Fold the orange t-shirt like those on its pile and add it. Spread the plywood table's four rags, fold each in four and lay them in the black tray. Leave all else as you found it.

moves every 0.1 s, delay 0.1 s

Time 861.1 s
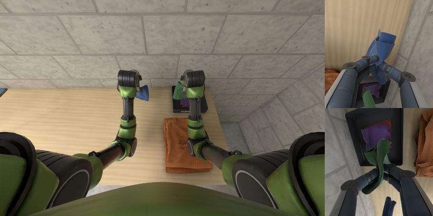C558 R539635374500596526495526404000t500492643i512509645m488509645e546647282 L461635375500597526494474596000t500506643i512491645m488491645e449647283 E500558

B505473497
B504479498
B503485499
B501491499
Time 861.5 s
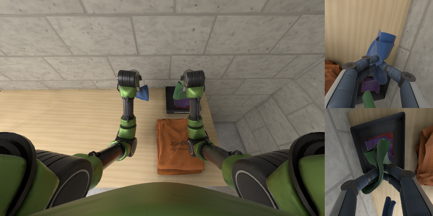C558 R538635374500596526495526404000t500492643i512509645m488509645e547647282 L461635375500597526494474596000t500506643i512491645m488491645e451647283 E500558

hold
hold
hold
hold
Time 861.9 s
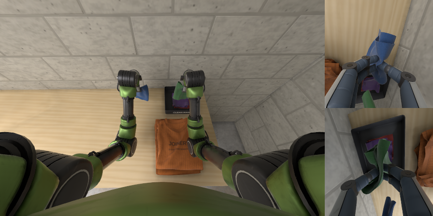C558 R539635374500596527495527404000t500492643i512509645m488509645e549647283 L462635375500597526494474596000t500506643i512491645m488491645e452647283 E500558

hold
hold
hold
hold
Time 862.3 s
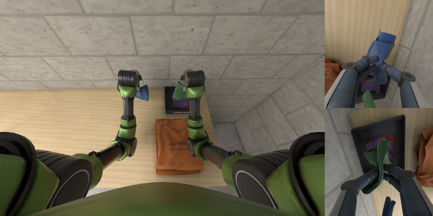C558 R539635374500596526495526404000t500492643i512509645m488509645e549647282 L462635375500597526494474596000t500506643i512491645m488491645e452647283 E500558

hold
hold
hold
hold
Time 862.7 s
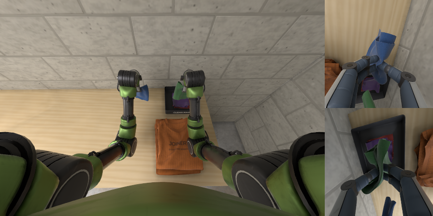C558 R539635374500596526495526404000t500492643i512509645m488509645e549647283 L462635375500597526494474596000t500506643i512491645m488491645e452647283 E500558

hold
hold
hold
hold
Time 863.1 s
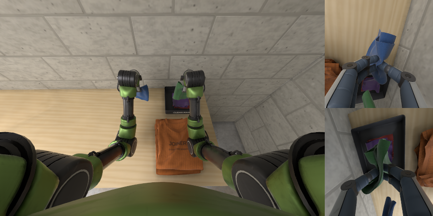C558 R539635374500596526495526404000t500492643i512509645m488509645e549647283 L462635375500597526494474596000t500506643i512491645m488491645e452647283 E500558

hold
hold
R501501497498500500500
R502503494496500500500
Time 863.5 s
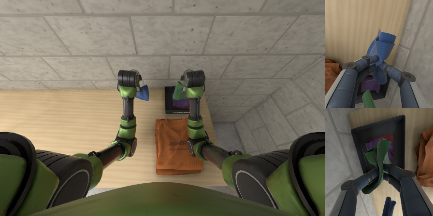C558 R539635374500596526495526404000t500492643i512509645m488509645e549647283 L462635375500597526494474596000t500506643i512491645m488491645e452647283 E500558

R504507491493500500500
R505511488491501500500
R504514488489501500500
R503517488489501500500
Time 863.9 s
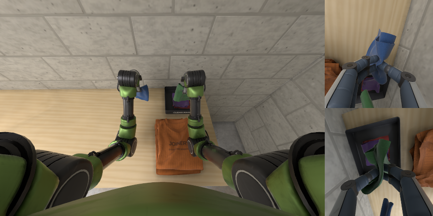C558 R540638372500598519494519402000t500492643i512509645m488509645e549647283 L462635375500597526494474596000t500506643i512491645m488491645e452647283 E500558

R502518490490500500500
R501520491491500500500
R500520493492500500500
R500521494492500500500
